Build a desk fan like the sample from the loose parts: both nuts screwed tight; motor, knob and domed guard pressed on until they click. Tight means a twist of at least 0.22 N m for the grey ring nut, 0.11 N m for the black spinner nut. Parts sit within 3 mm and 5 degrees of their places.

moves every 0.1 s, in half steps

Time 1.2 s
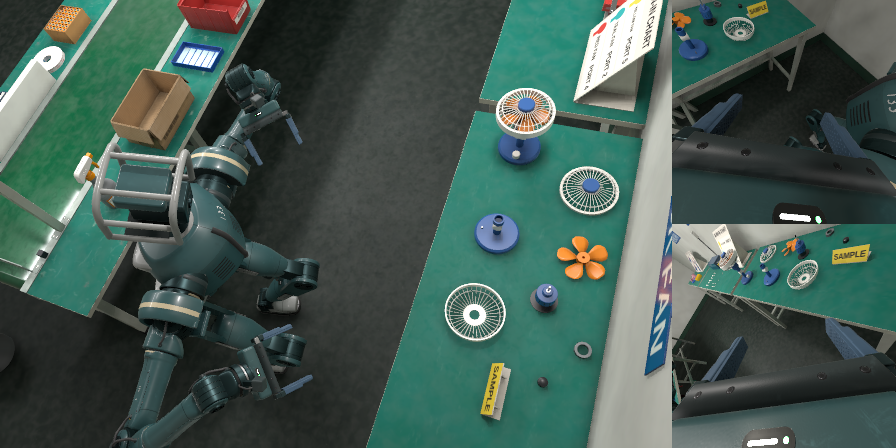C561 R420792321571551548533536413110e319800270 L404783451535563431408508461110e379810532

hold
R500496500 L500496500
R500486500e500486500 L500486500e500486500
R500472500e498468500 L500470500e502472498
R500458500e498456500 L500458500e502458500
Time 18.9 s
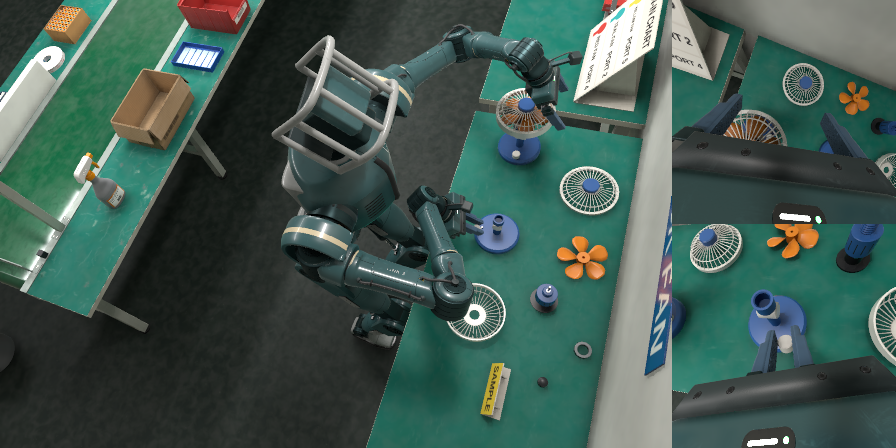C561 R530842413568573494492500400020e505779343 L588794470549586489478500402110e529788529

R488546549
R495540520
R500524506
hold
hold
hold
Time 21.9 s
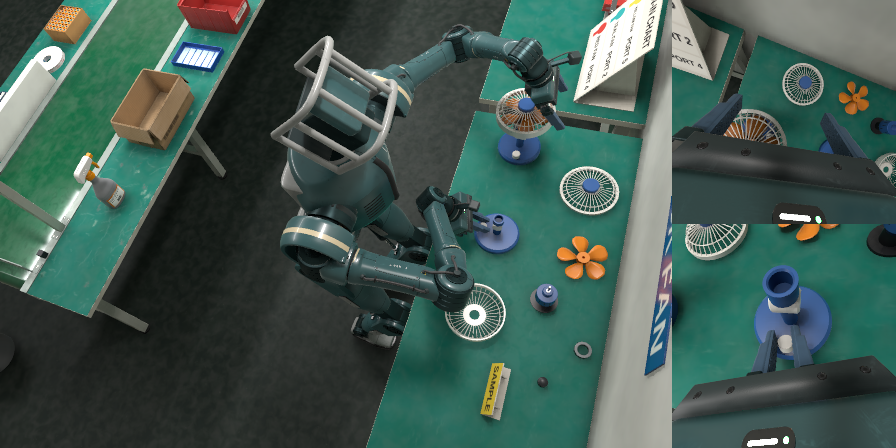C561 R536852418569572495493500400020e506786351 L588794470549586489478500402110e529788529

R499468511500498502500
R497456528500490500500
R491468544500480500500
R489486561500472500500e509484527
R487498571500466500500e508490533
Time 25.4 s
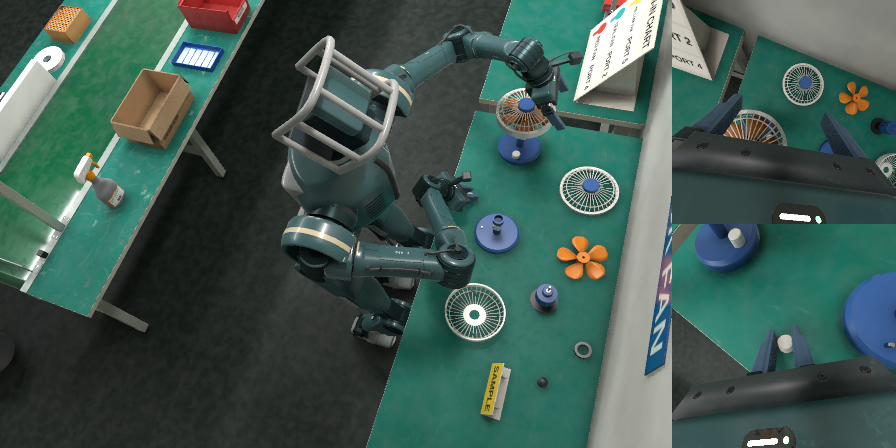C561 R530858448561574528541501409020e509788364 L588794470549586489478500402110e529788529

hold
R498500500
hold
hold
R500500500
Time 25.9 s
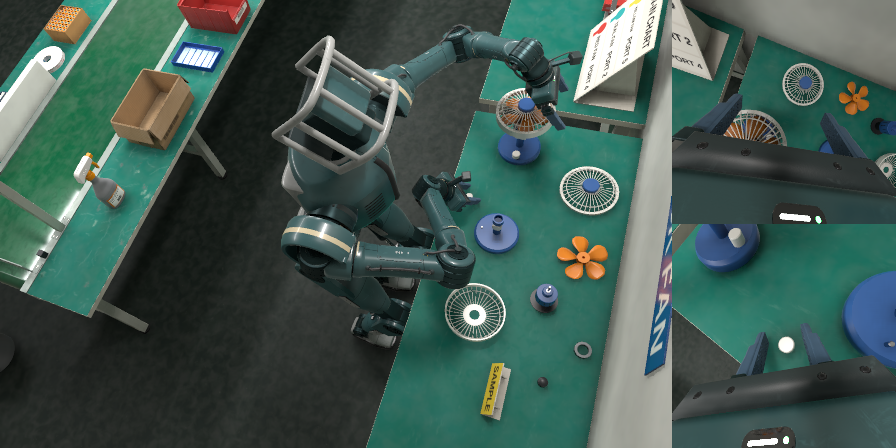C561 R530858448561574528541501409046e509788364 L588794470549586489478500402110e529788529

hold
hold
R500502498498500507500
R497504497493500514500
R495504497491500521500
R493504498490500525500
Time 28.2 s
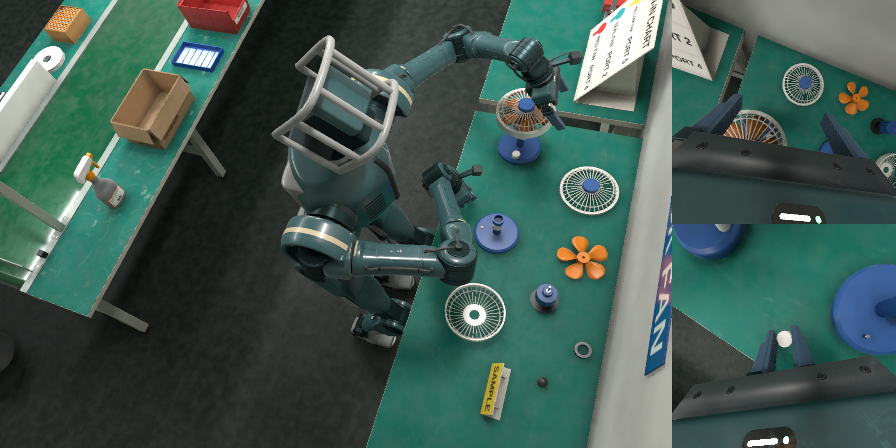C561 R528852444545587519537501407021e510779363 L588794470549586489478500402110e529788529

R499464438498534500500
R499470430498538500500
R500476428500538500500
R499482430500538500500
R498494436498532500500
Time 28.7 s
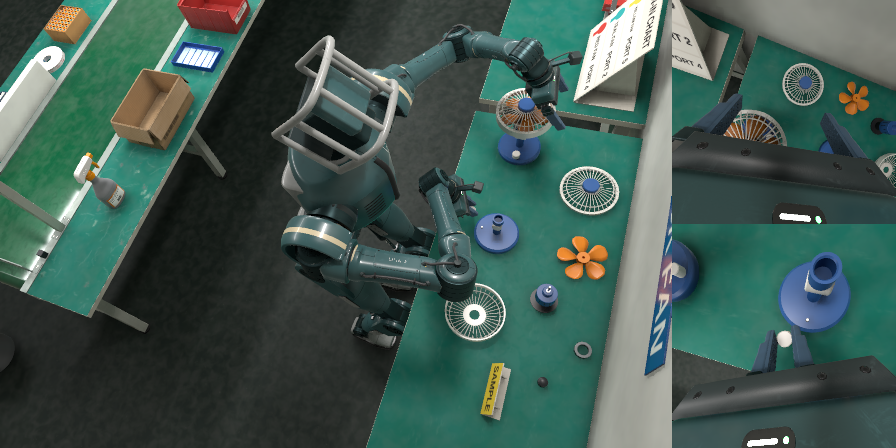C561 R528845426548587503505501400021e508776352 L588794470549586489478500402110e529788530

R499504449498524500500
R498518469e496502483
R498528486500504500500
R501520496
R501508498
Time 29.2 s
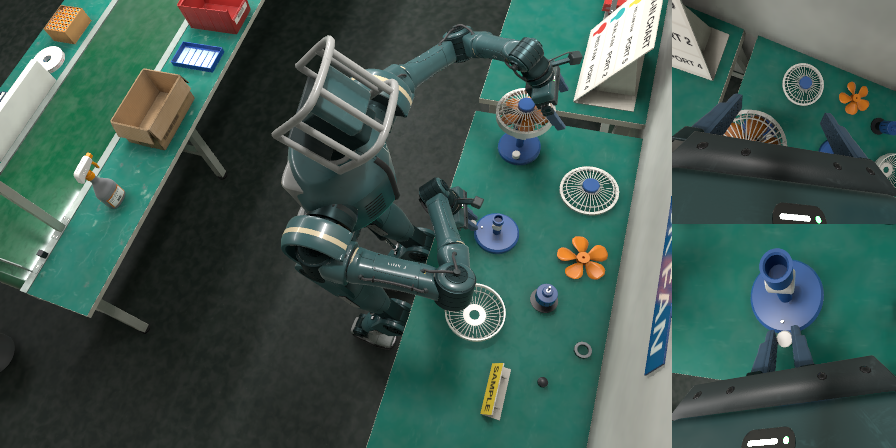C561 R527848419548588497493501400021e507777348 L588794470549586489478500402110e529788529

hold
hold
hold
R513504501
R527506499
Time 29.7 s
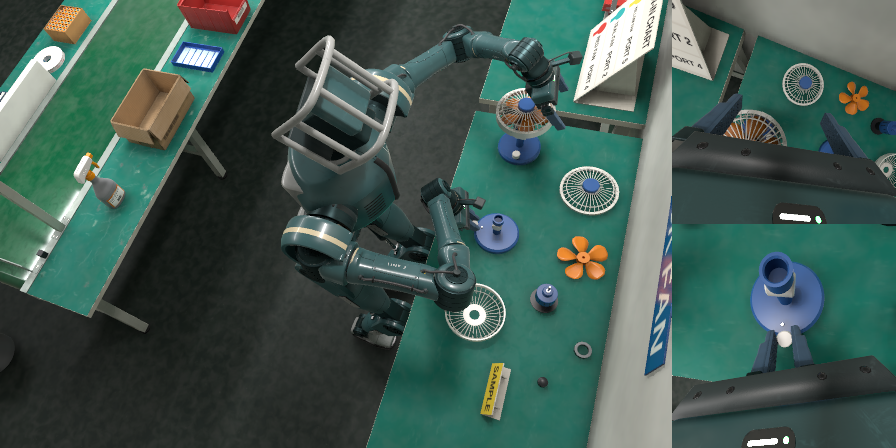C561 R530849418548587497493501400021e507777348 L588794470549586489478500402110e529788529

R529508499
R525510500
R514512498
R506512500
R502512500
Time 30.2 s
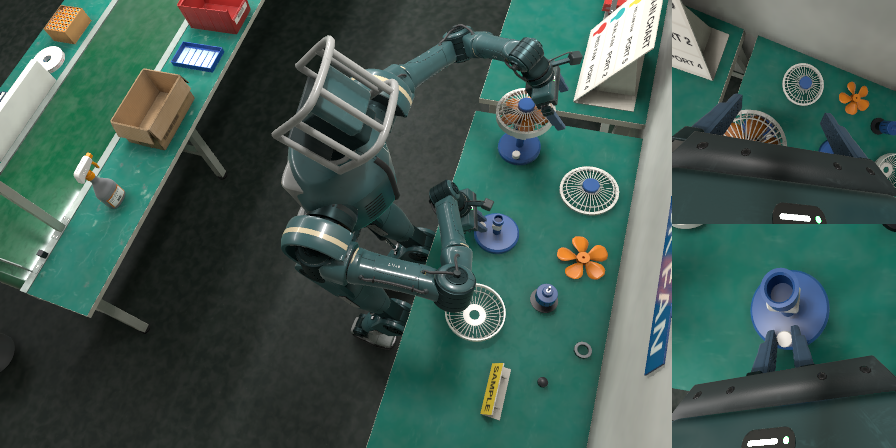C561 R534852418548587498494501400021e507779348 L588794470549586489478500402110e529788529

R500510500
R500510498500500502500
hold
R498508499
hold
hold
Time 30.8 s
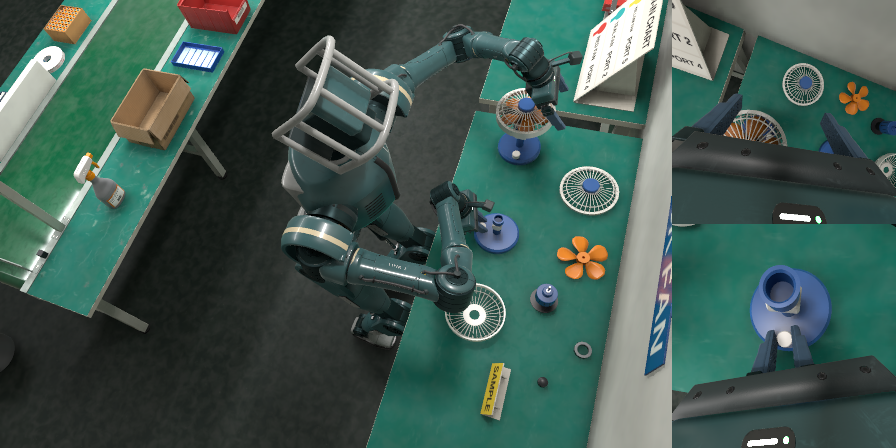C561 R534853418548588498494501400021e507780348 L588794470549586489478500402110e529788529

R498506500
R500512502
hold
hold
hold
R500504500
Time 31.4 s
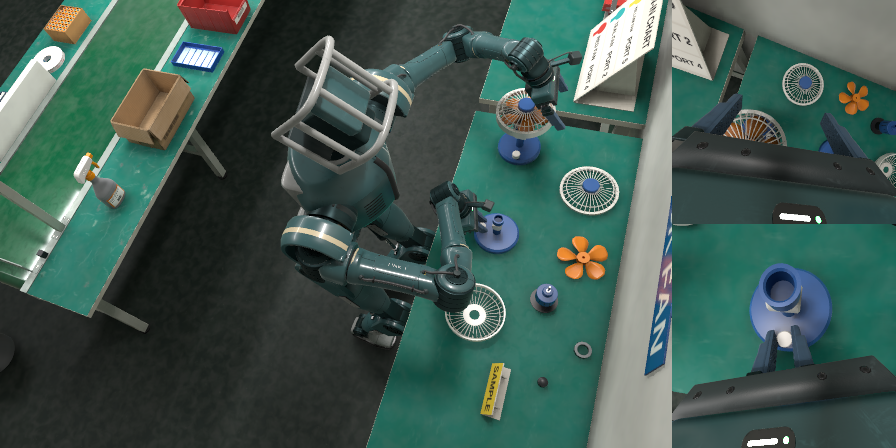C561 R534854419548587498494501400021e507780349 L588794470549586489478500402110e529788529

R500500500500500502514
R500500502500500502511
R500500502500500500500
hold
hold
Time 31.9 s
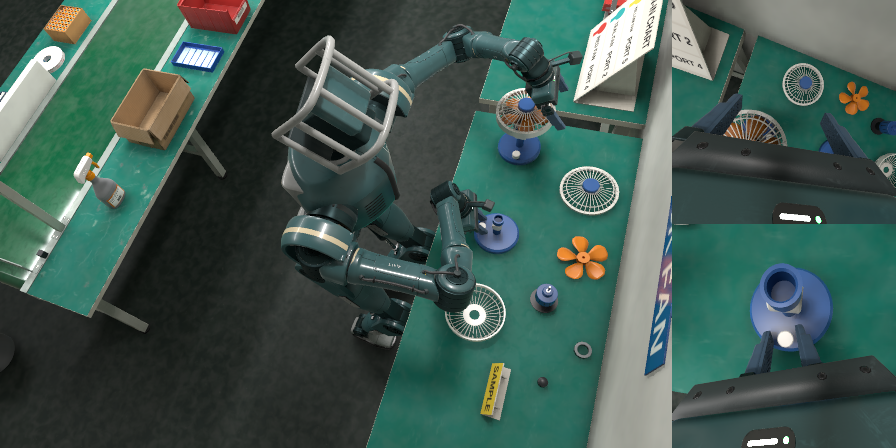C561 R534854419548588498493501400032e507780349 L588794470549586489478500402110e529788529

hold
R490480501
R481460499500500500506
R483436492e498460486
R491420482500500500512e496444476
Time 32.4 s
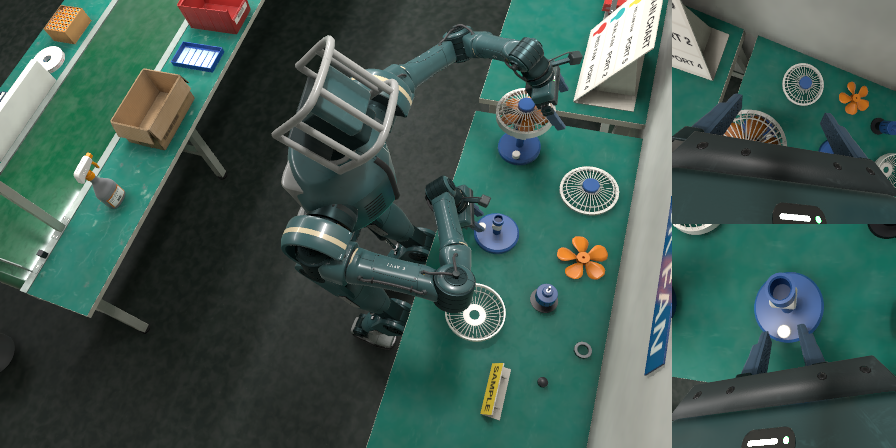C561 R531844418548588498494501400042e507776347 L588794470549586489478500402110e529788529

R503414470
R514418459500500500508
R524432440
R530448422500500500509
R536466408
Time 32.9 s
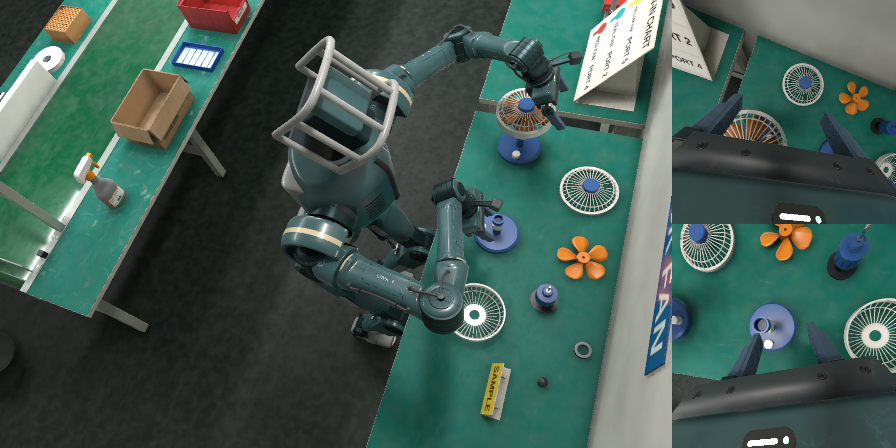C561 R537826402548588498494501400062e500763332 L588794470549586489478500402110e529789529

R537480404500500498509e446484427
R538492399e443490432
R538498399498500499509e442498434
R540504399e444506442
R542508405500500500504e451510455
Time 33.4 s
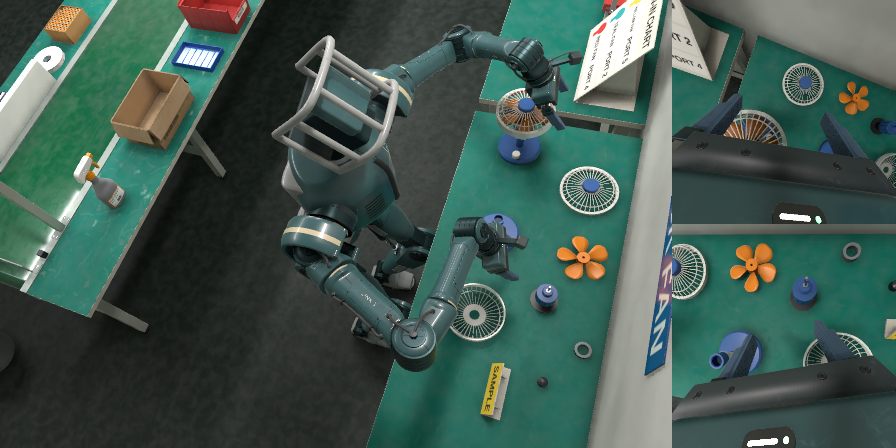C561 R547824376549587497494500400084e485762314 L588794470549586489478500402110e529788529

R543522419e465512470
R542534438
R534538464
R523532486
R512520497
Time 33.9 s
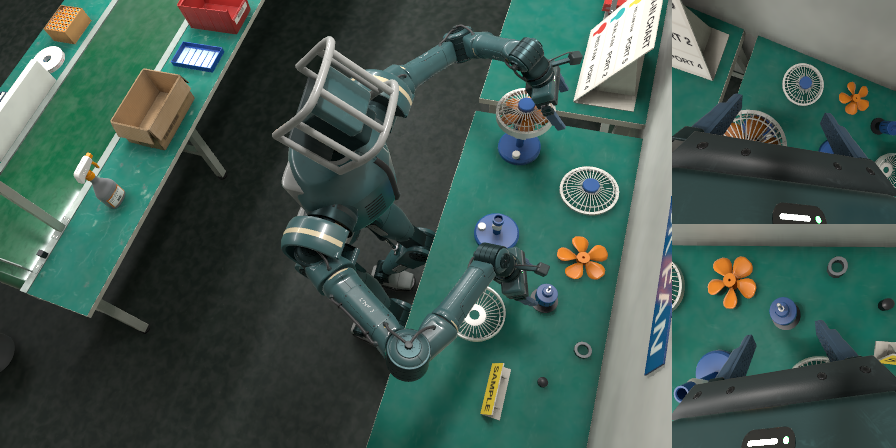C561 R556832365549587498494500400084e481766310 L588794470549586489478500402110e529789529

hold
hold
hold
hold
R509514502
R519530501500500498500
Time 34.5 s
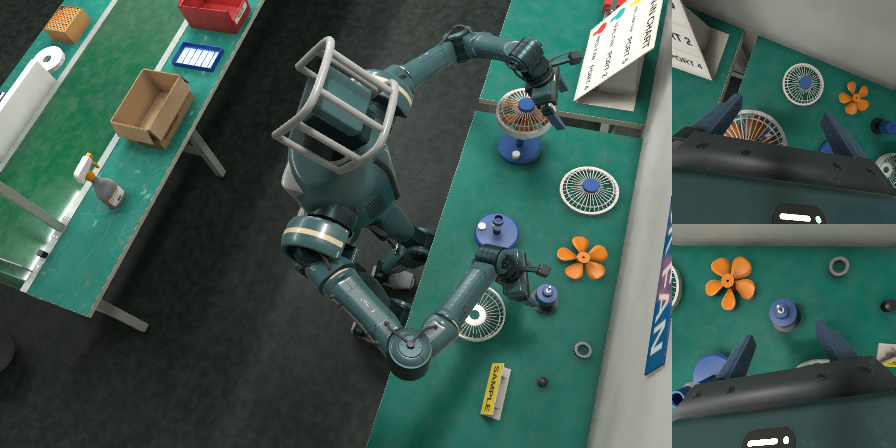C561 R557835365549587497494500400084e482768311 L588794470549586489478500402110e529789529

R531552500
R537564499
R539568498
R536564497e522528523
R528550497e520520522
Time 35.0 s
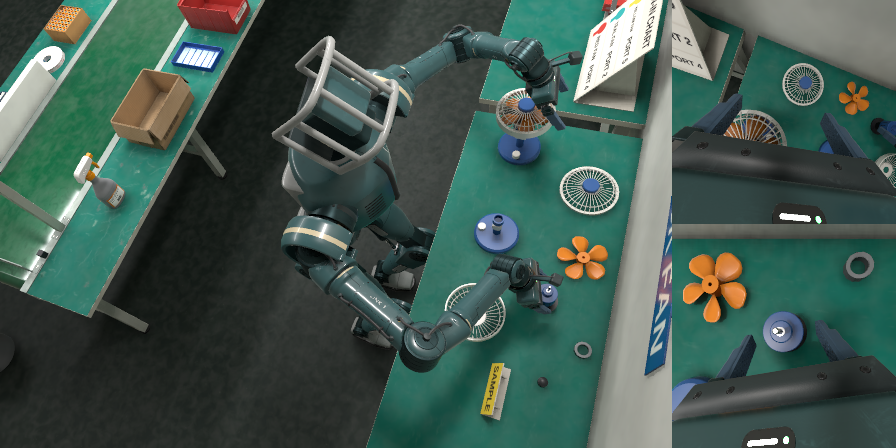C561 R567851364549587497494500400084e488776316 L588794470549586489478500402110e529789529

R520532499e509518512
R508516500
hold
hold
R500500500500500500460
R500500500500500500460
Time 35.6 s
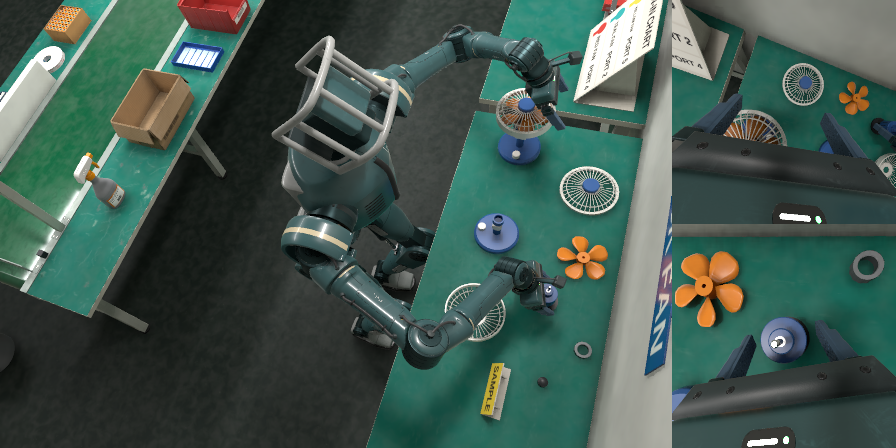C561 R569854364549587497494500400084e490779318 L588794470549586489478500402110e529788529

R500500500500500500460
R500500500500500500466
hold
hold
hold
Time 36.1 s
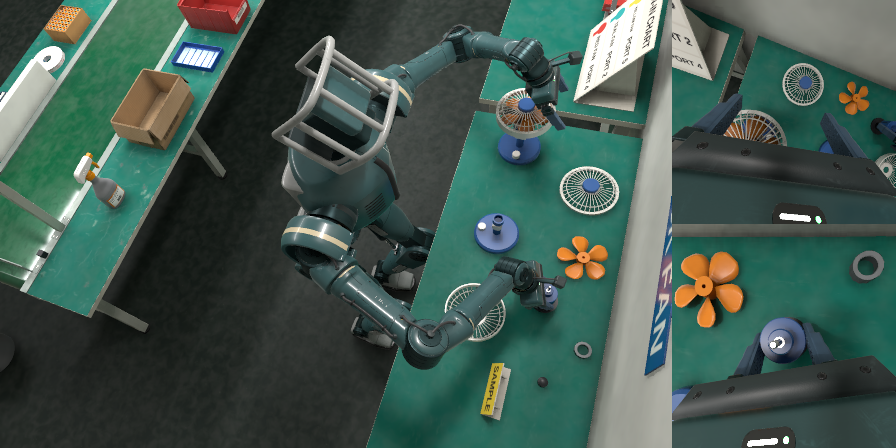C561 R569854364549587497494500400051e490779318 L588794470549586489478500402110e529788529

hold
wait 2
R500480500
R500460500
R495436505
R487426516500498500500
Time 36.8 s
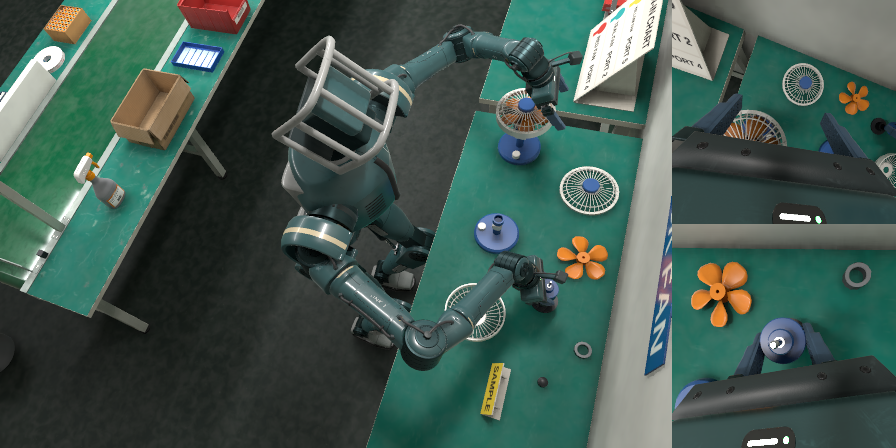C561 R568844365550587497494500400051e489775317 L588794470549586489478500402110e529788529

R475432533500492500500
R462446553500486500500e498462499
R450456569500480500500
R443462577500478500500
R442462581500478500500
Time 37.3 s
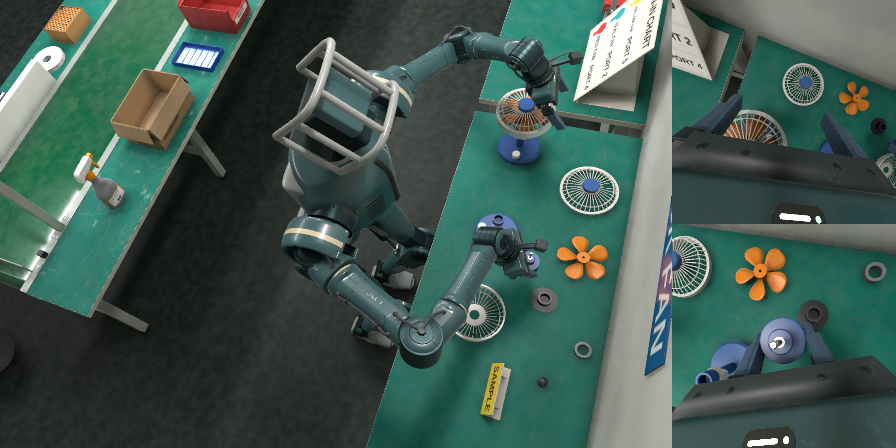C561 R557832379550587504508500400051e488767317 L588794470549586489478500402110e529789529

R442464581500478500500
R442464581500478500500
R442466581500478500500
R442468579500478500500e522474529
R443472577500480502500
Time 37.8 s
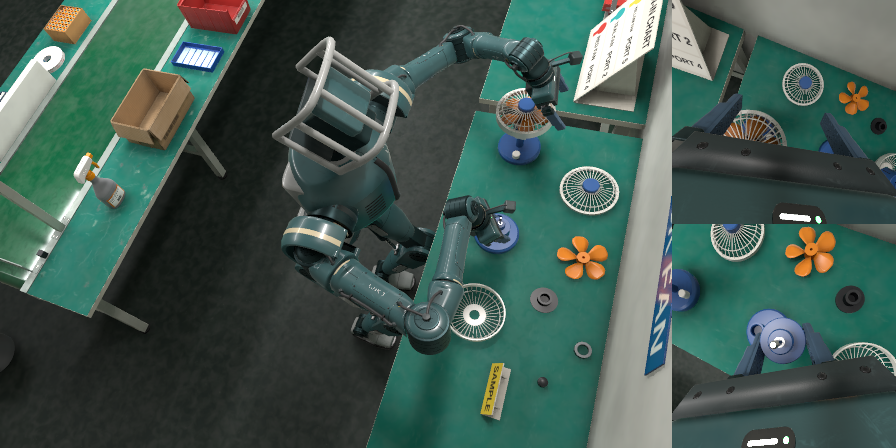C561 R540822402548587515529500404051e492761322 L588794470549586489478500402110e529789529

R450486564500484502500
R463504549500488500500
R478518528
R491526513500498500500
R497518503
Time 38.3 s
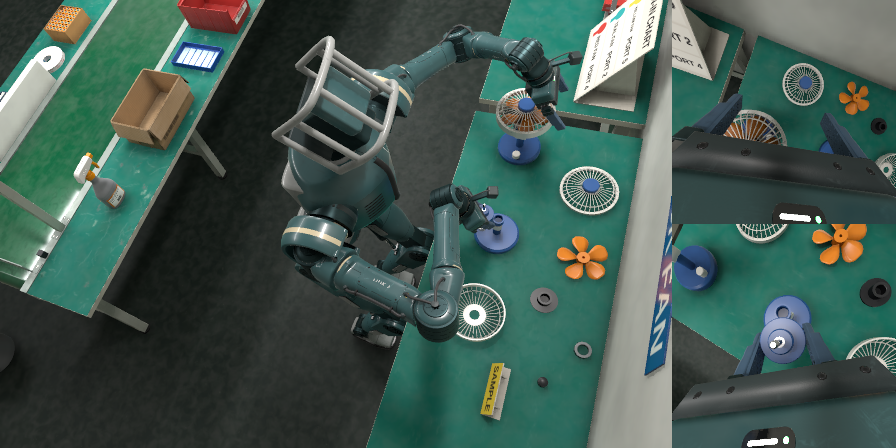C561 R533825411546587518536500407051e497762328 L588794470549586489478500402110e529788529

R500506500
hold
hold
hold
R518502506
R536506513
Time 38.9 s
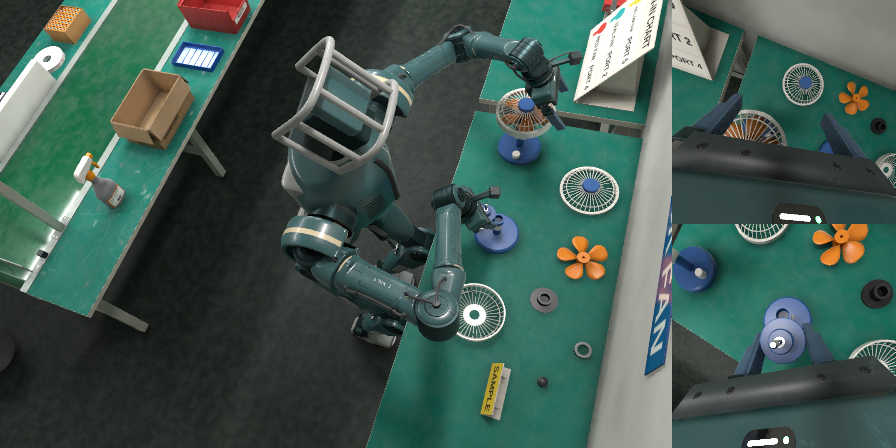C561 R534825412547587518536500407051e498763329 L588794470549586489478500402110e529788529

R548510519
R546510519502500501500
R532512512e511506518
R516514506e506506509
R504516501e503508505
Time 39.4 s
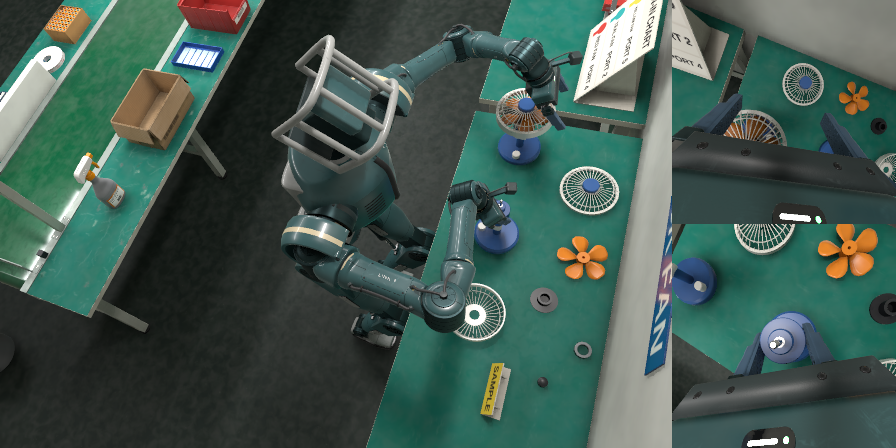C561 R544829415546587519536501407051e501765334 L588794470549586489478500402110e528788530

R500516500e500506502
R500516500
R500516500
R500516500
R498516500
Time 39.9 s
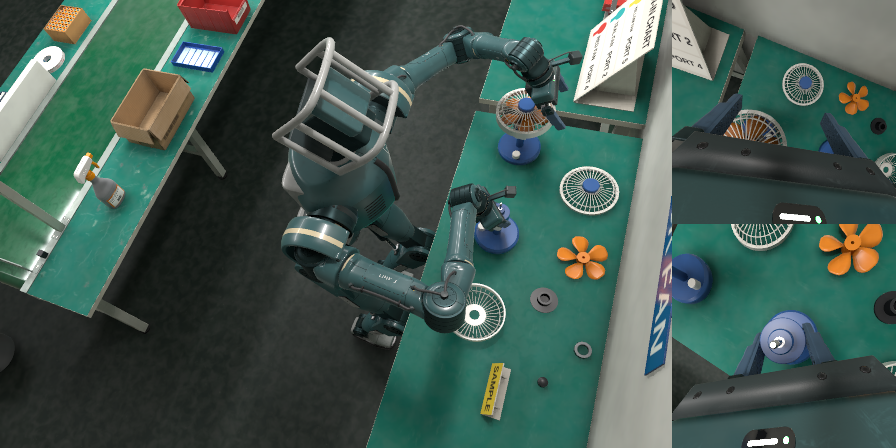C561 R544833415546587518536501407051e501767334 L588794470549586489478500402110e529789529

hold
hold
R500506500
R500502500500498500525
hold
R500500500
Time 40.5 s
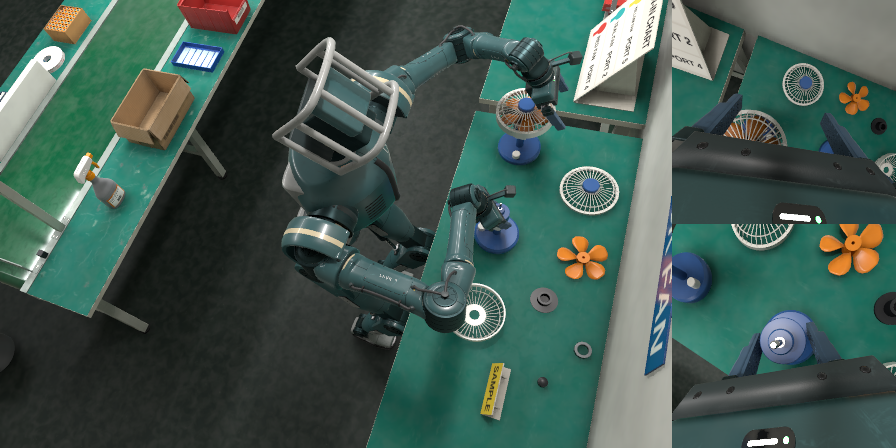C561 R544833416546587518537500407065e501767334 L588794470549586489478500402110e529789529

hold
hold
hold
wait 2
R488482495
R477460491
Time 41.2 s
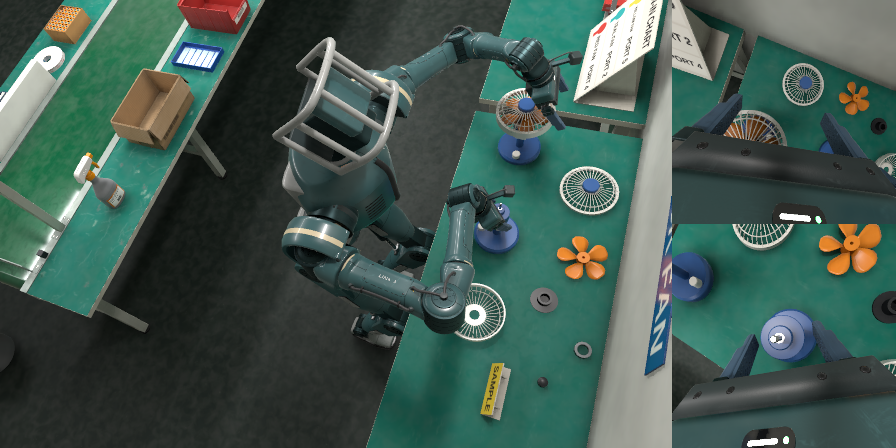C561 R543832415546587519537501407076e501767333 L588794470549586489478500402110e529789529

R468436488
R463428483500502500503
R462440475
R468464465500502502492e470470464
R473496445500504502500
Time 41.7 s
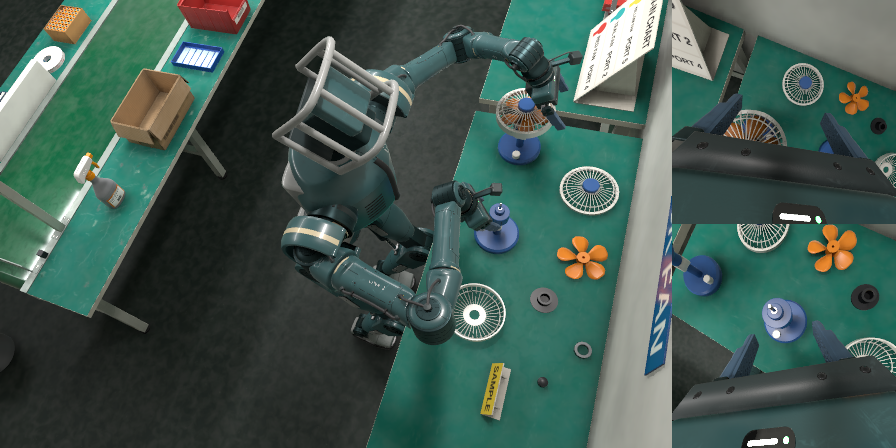C561 R534816408546587518535501406076e495758326 L588794470549586489478500402110e529789529

R477520425499508502485
R475536409499510502500
R475540401500510500481
R472540398500510500500e414522429
R472538398499510502492e410516439
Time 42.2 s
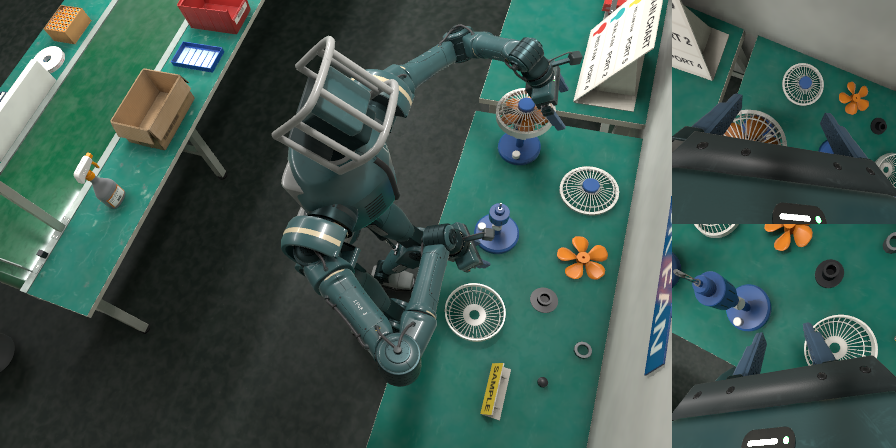C561 R527826383547587514527501404048e477763308 L588794470549586489478500402110e529788529

R474534397499510502500e403516444
R473534395499510502492
R471530394499510502500
R471528394499512502492
R473526393499512502500
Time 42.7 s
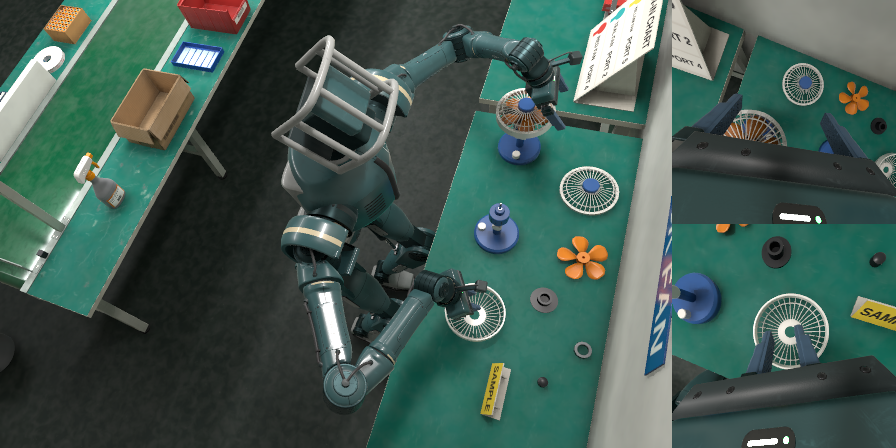C561 R520834355546588509517501402029e449768295 L588794470549586489478500402110e528788530

R477530396500510500497
R488540414500508500500
R500546436499506502500e470508497
R510544466e506504499
R514538488500502500500e519504501
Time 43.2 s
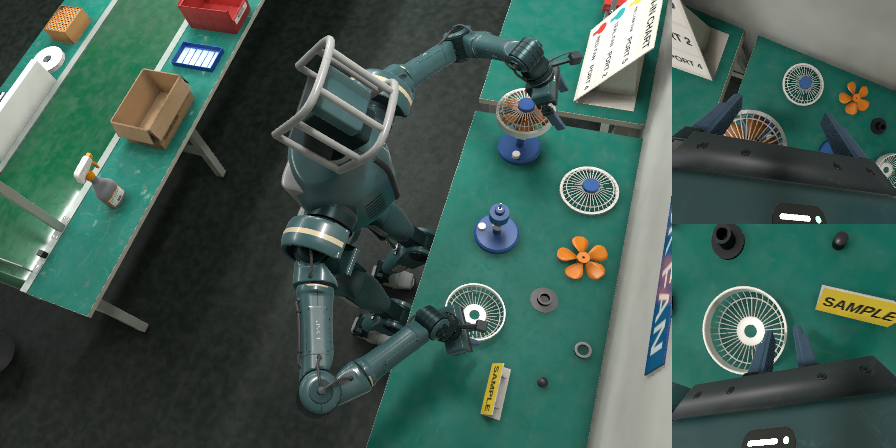C561 R519845338546589506512501401026e434771294 L588794470549586489478500402110e528788530

R510522498
hold
R500500500
hold
hold
R511518503
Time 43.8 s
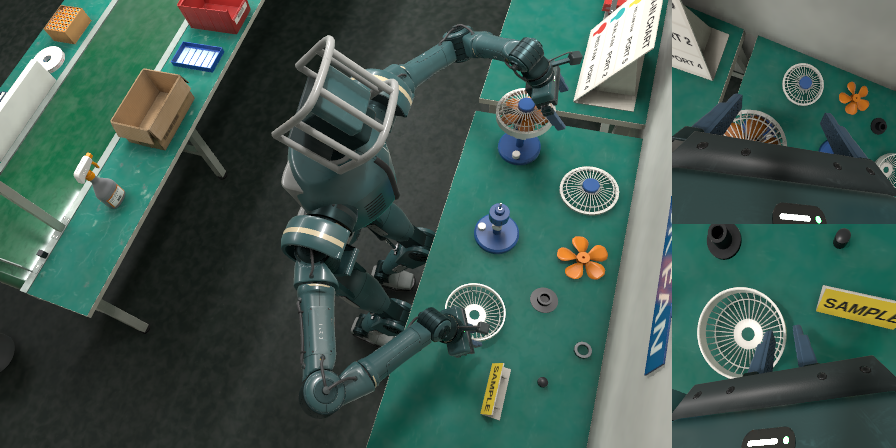C561 R520846338546589506512501401026e436772294 L588794470549586489478500402110e529788529

R520536505498500500500
R521542503
R519534501
R511520501
hold
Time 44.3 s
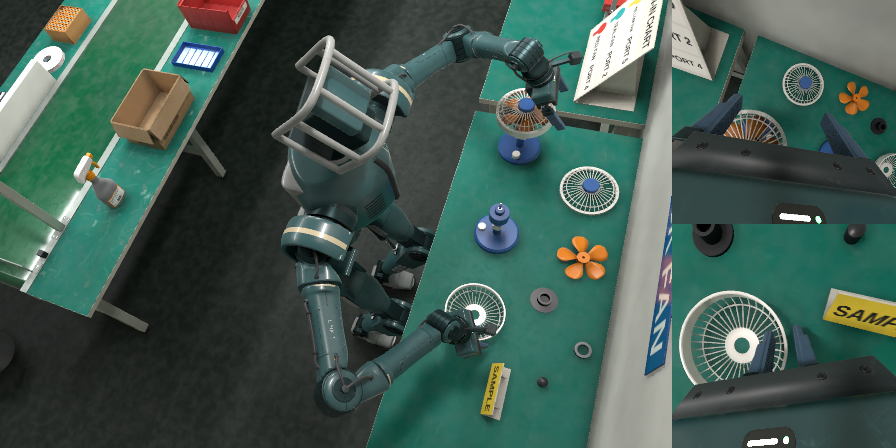C561 R524855339546589506512500401026e444775294 L588794470549586489478500402110e529788530

hold
R500498500500500500474
hold
R500500500
hold
hold
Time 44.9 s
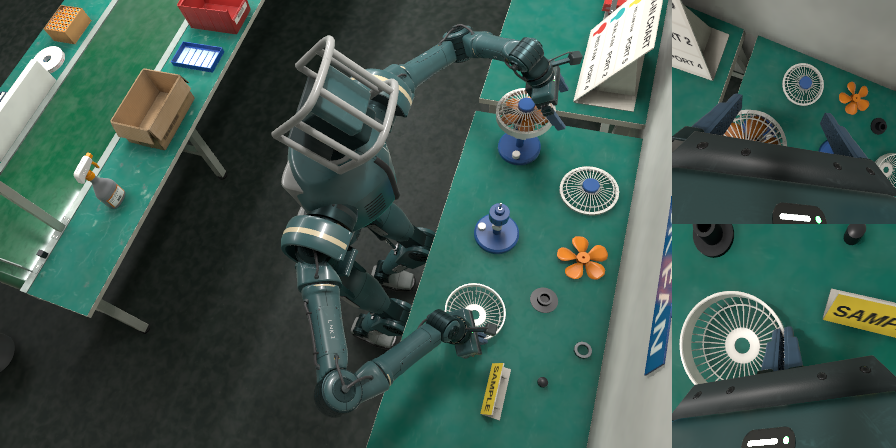C561 R524855339546589506512500401003e444775294 L588794470549586489478500402110e529788529

hold
hold
hold
R500480502
R500460506
R502438522500494498500
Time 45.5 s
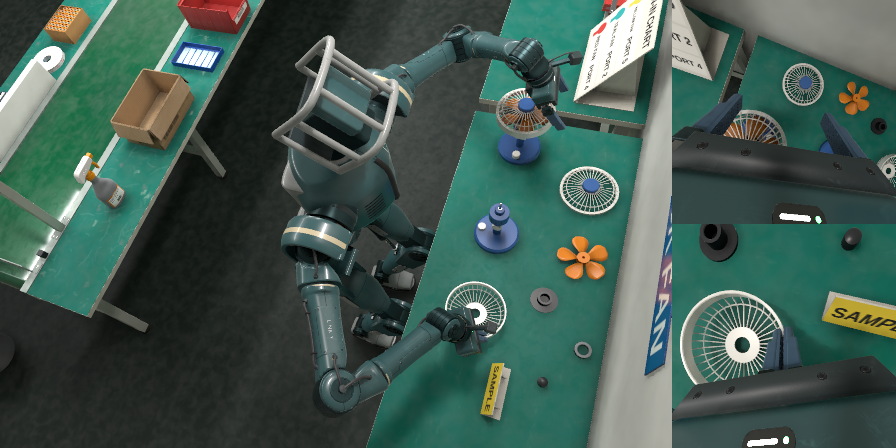C561 R524851339546589506512500401002e443774294 L588794470549586489478500402110e529788529

R504428540500486500500e506470500 Le500502500
R505426561500478500500e521464503
R504428573500474500500
R504430580500472502500
R504432580500472502500
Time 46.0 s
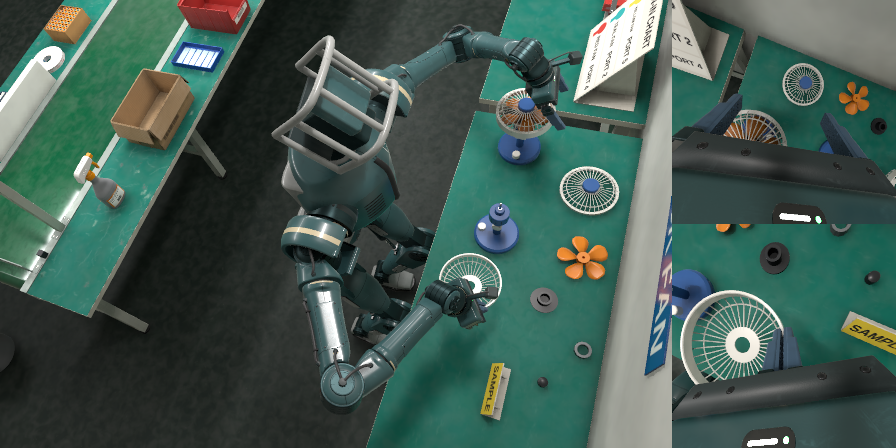C561 R525833353545589513528500404002e449766295 L588794470549586489478500402110e529788529

R504432580502472500500
R506432579502472500500
R504432580500472500500
R503432578500474500500e550456526
R504436573500474502500e546454527
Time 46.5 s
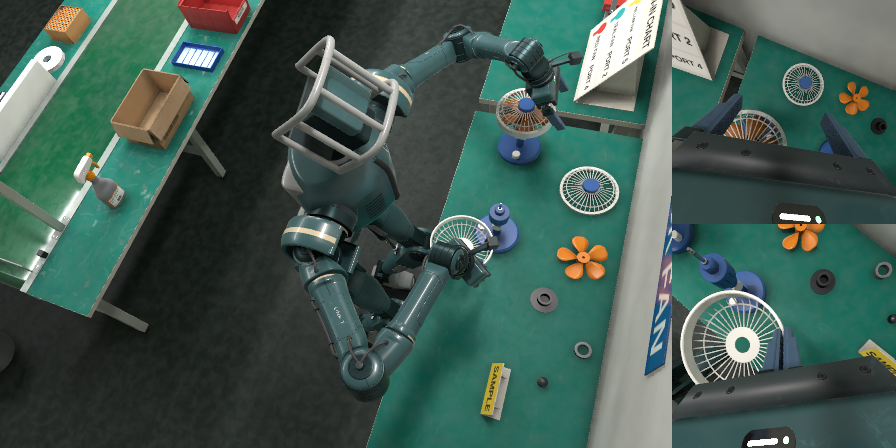C561 R526813376539589524554500416002e462756301 L588794470549586489478500402110e529788529

R504442565500476502500
R503456551502482500500
R503472534502490500500
R500486516502494500500
hold
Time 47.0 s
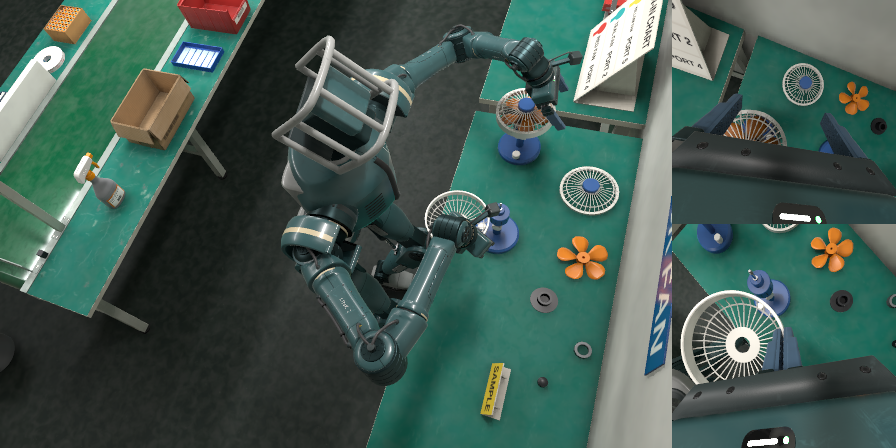C561 R527803387535589530565500424002e470750306 L588794470549586489478500402110e529788529

R500500500500500500500
hold
hold
hold
R520500507
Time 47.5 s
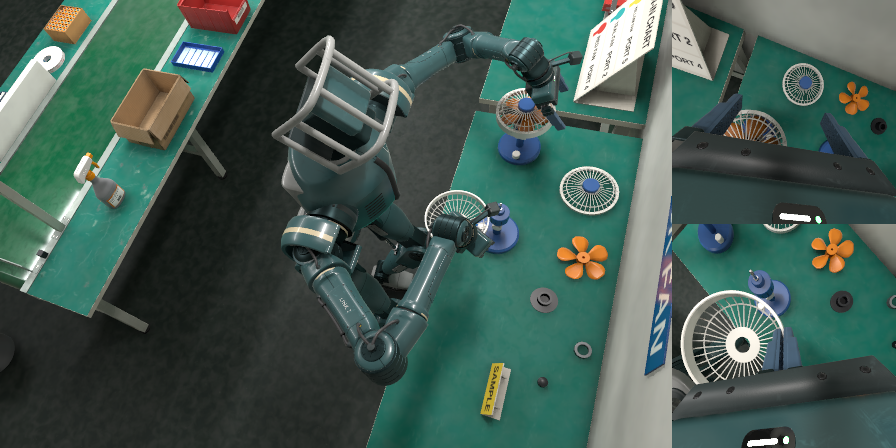C561 R527803387535589530565500424002e470750306 L588794470549586489478500402110e529788529

R544498518
R568498532
R585498540
R591500543
R587500540
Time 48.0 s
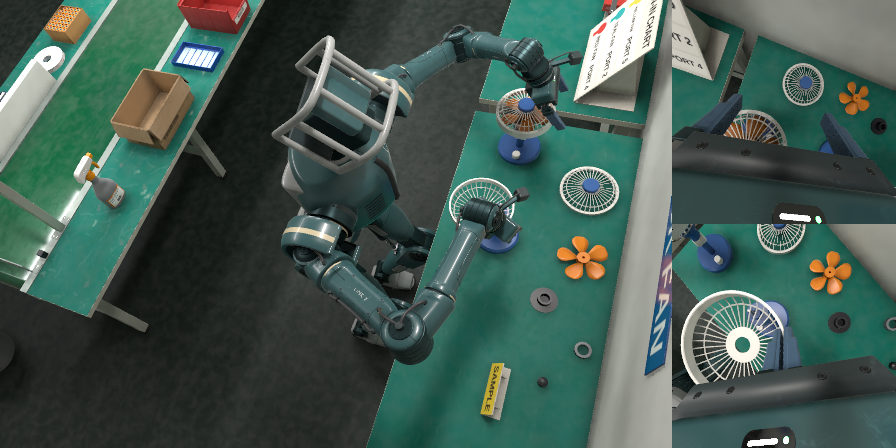C561 R545803396534589530565500424002e484750317 L588794470549586489478500402110e529788529

R568506532
R547516521
R525536510e519512518
R509550504
R502546500
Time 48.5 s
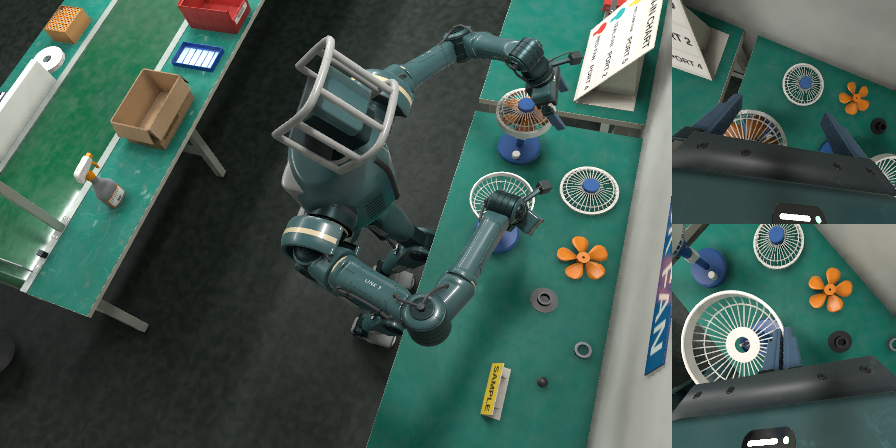C561 R556809401534589530565500424002e492753324 L588794470549586489478500402110e529788529

R500534500
R498526500
R498522500
R500520500
R500518500
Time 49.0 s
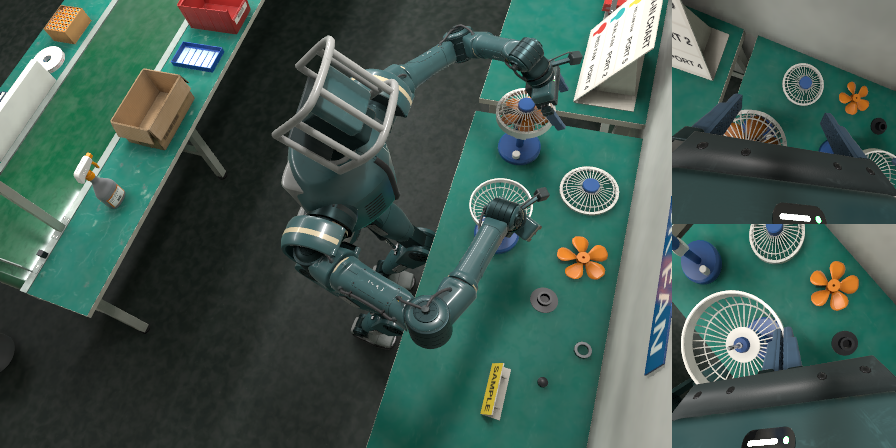C561 R556818401535589530565500424002e493757324 L588794470549586489478500402110e529788529

R500512500
hold
hold
R500502500500500500522
hold
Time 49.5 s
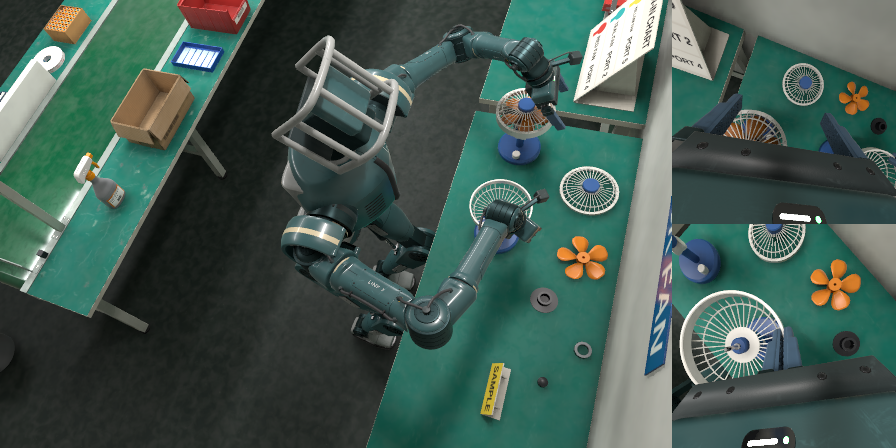C561 R556819401534589530565501424007e493758324 L588794470549586489478500402110e529788529

R500500500
hold
hold
hold
R492480494
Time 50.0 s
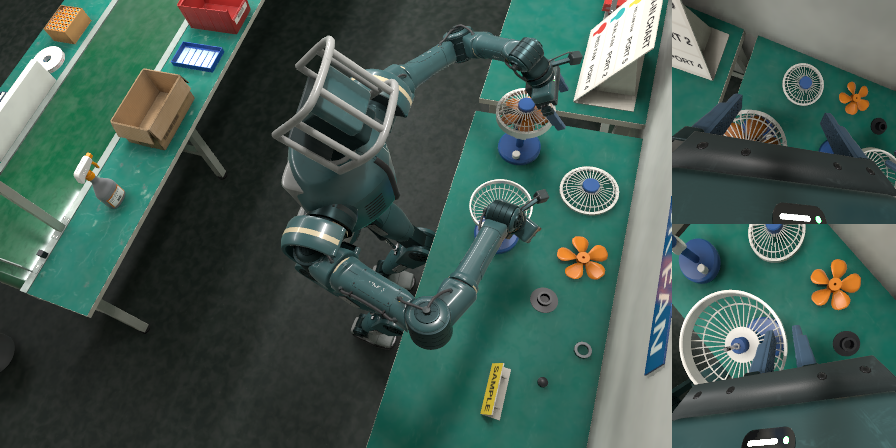C561 R555819401534589530565500424024e493758324 L588794470549586489478500402110e529788529

R486458485500502500500
R487432474500510500505
R495418466500518500506
R505418464500524500500e473452490
R513430462500528500503
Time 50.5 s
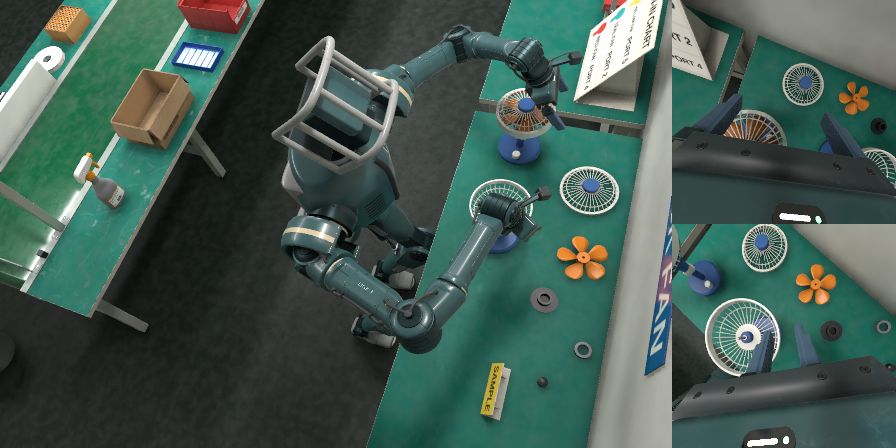C561 R554800393539589525554500416033e487749320 L588794470549586489478500402110e529789529

R521456451500530498500
R524486440500530498504
R529520427500532500500
R533544419502536500505
R531560420501538498500
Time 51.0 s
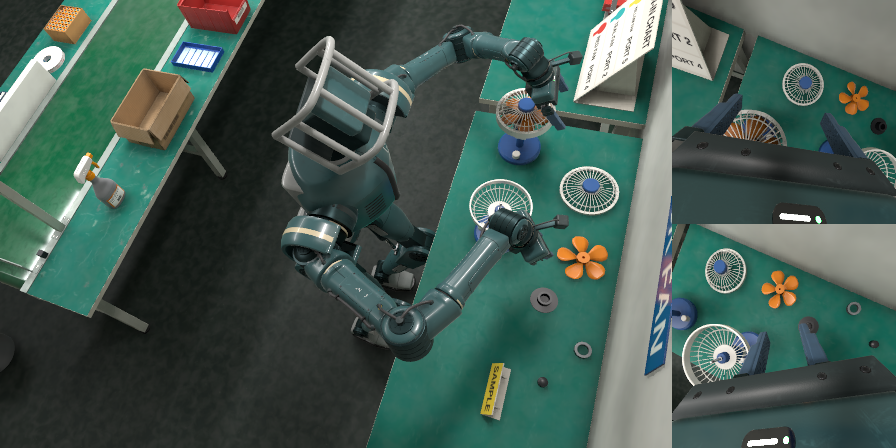C561 R562802375546588513526501403042e483748316 L588794470549586489478500402110e529789529

R530564422500538498504
R529568427500538498500
R527570427500538498505
R525572428500538498500
R525570428500538498504e511526501
